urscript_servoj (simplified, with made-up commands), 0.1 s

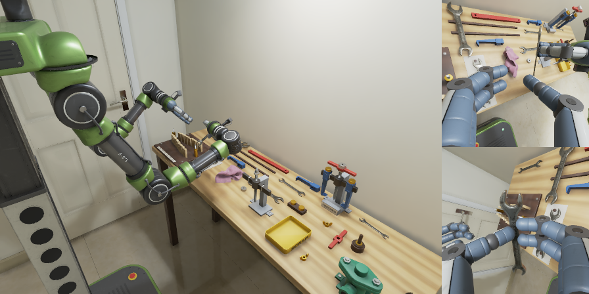R joints 3 19 88 95 -88 76, 635 -23 1097, 38 79 -48, 36 -60 -71, 2, tips 0 -9 130, 12 10 131, -12 10 131. L joints 8 11 115 80 -96 86, 576 88 1137, 51 -58 -64, -38 -82 44, 22, tips 0 20 145, 12 -19 147, -12 -19 147. Torso joints 694. Base. Camera -20 -980 1679, 51 70 -50, 80 -60 -2
right: servoj([0.0446, 0.3238, 1.5432, 1.6520, -1.5321, 1.3245])
right: rq_move(251)
right: set_thumb([0.000, -0.009, 0.130])
right: set_index([0.012, 0.010, 0.131])
right: set_middle([-0.012, 0.010, 0.131])
left: servoj([0.1320, 0.1987, 2.0112, 1.3917, -1.6771, 1.4970])
left: rq_move(211)
left: set_thumb([0.000, 0.020, 0.145])
left: set_index([0.012, -0.019, 0.147])
left: set_middle([-0.012, -0.019, 0.147])
set_torso([0.694])
set_base([0.000, 0.000, 0.0000])

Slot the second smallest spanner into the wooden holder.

right: servoj([0.0155, 0.4103, 1.4325, 1.6941, -1.6285, 1.2322])
right: rq_move(255)
right: set_thumb([0.000, -0.002, 0.125])
right: set_index([0.012, 0.004, 0.128])
right: set_middle([-0.012, 0.005, 0.129])
left: servoj([0.1078, 0.2596, 1.8877, 1.5344, -1.6527, 1.5215])
set_base([0.000, 0.000, 0.0001])
